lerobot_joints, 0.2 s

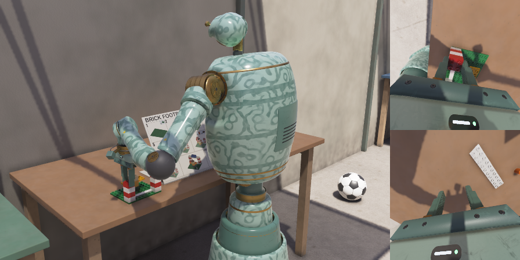R joints 67 80 -76 90 110 -88 -110, 419 -520 108, -1 0 -100, 56 83 0, 50. L joints -3 52 1 127 99 -130 -25, 323 373 83, 0 1 -100, 98 -17 0, 31. Torso joints 318. Base. Camera -701 1372 692, 56 -78 -28, -82 -58 -1
{"right_j1.pos": 67.2, "right_j2.pos": 79.5, "right_j3.pos": -76.2, "right_j4.pos": 90.3, "right_j5.pos": 110.5, "right_j6.pos": -88.2, "right_j7.pos": -109.5, "right_grip.pos": 45, "left_j1.pos": -2.6, "left_j2.pos": 52.0, "left_j3.pos": 0.7, "left_j4.pos": 126.7, "left_j5.pos": 99.5, "left_j6.pos": -129.8, "left_j7.pos": -24.6, "left_grip.pos": 28, "t1.pos": 318.3, "forward.pos": 0.0, "left.pos": 0.0, "turn_left.pos": 0.0}

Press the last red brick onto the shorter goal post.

{"right_j1.pos": 67.3, "right_j2.pos": 79.1, "right_j3.pos": -76.2, "right_j4.pos": 90.2, "right_j5.pos": 110.4, "right_j6.pos": -88.5, "right_j7.pos": -108.6, "right_grip.pos": 45, "left_j1.pos": -2.7, "left_j2.pos": 51.7, "left_j3.pos": 0.5, "left_j4.pos": 126.5, "left_j5.pos": 99.0, "left_j6.pos": -129.7, "left_j7.pos": -25.0, "left_grip.pos": 20, "t1.pos": 317.9, "forward.pos": 0.0, "left.pos": 0.0, "turn_left.pos": 0.0}
